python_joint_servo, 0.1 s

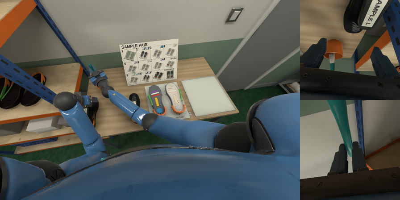R joints -43 36 60 -90 -15 87, 686 274 203, 88 47 10, -47 88 -2, 15. L joints 13 5 139 0 -112 -14, 473 309 144, 51 12 -85, -3 99 13, 94. Torso joints 643. Base. Head -10 60. Camera 96 -12 702, 49 -9 -87, -18 -98 0
right.servo_j([-0.755, 0.627, 1.048, -1.569, -0.267, 1.521])
right.gripper.move(0.015)
left.servo_j([0.233, 0.090, 2.422, 0.000, -1.961, -0.243])
left.gripper.move(0.094)
torso.move(0.643)
base.move(0.000, 0.000, 0.000)
head.move(-0.177, 1.049)

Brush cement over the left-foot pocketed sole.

right.gripper.move(0.000)
head.move(-0.179, 1.048)
